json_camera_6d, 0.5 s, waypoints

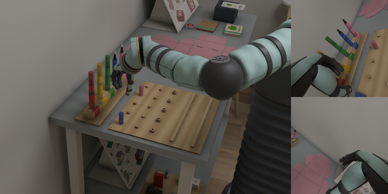R 285 -488 1365, -5 83 56, -87 -31 39, 81, tips 13 -10 103, 18 89 104, 3 90 105. L -70 -27 1194, -5 83 56, 64 46 -62, 34, tips 13 -16 104, 20 -62 105, 5 -62 105. Base. Camera 765, 5 -83 -56
{"right": {"position": [0.285, -0.488, 1.365], "rotation": [-0.496, 0.463, -0.735, -0.867, -0.312, 0.389], "gripper": 0.081, "thumb": [0.013, -0.010, 0.103], "index": [0.018, 0.089, 0.104], "middle": [0.003, 0.090, 0.105]}, "left": {"position": [-0.070, -0.027, 1.194], "rotation": [0.770, -0.326, 0.549, 0.637, 0.457, -0.621], "gripper": 0.034, "thumb": [0.013, -0.016, 0.104], "index": [0.020, -0.062, 0.105], "middle": [0.005, -0.062, 0.105]}, "base": [0.000, 0.000, 0.000]}

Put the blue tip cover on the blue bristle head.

{"right": {"position": [0.284, -0.488, 1.365], "rotation": [-0.496, 0.463, -0.735, -0.867, -0.312, 0.389], "gripper": 0.081, "thumb": [0.013, -0.010, 0.103], "index": [0.018, 0.089, 0.104], "middle": [0.003, 0.090, 0.105]}, "left": {"position": [-0.076, 0.029, 1.201], "rotation": [0.770, -0.325, 0.550, 0.637, 0.458, -0.621], "gripper": 0.034, "thumb": [0.013, -0.016, 0.104], "index": [0.020, -0.062, 0.105], "middle": [0.005, -0.062, 0.105]}, "base": [0.000, 0.000, 0.000]}
